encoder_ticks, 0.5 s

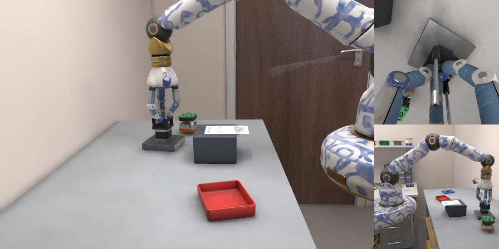R joints 33 47 -6 69 5 65 -6, 527 -340 93, 0 1 -100, 84 -55 -1, 11, tips 0 -7 147, 15 8 147, -15 8 147. Torso joints 509. Base. Camera 699 593 322, -24 -94 -26, -97 26 -4
2422,2585,1982,2828,2106,2785,1982,11,0,-7,147,15,8,147,-15,8,147,509,0,0,2048

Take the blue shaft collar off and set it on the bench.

2422,2576,1981,2819,2105,2802,1983,7,0,-7,146,12,7,146,-12,7,146,509,0,0,2048
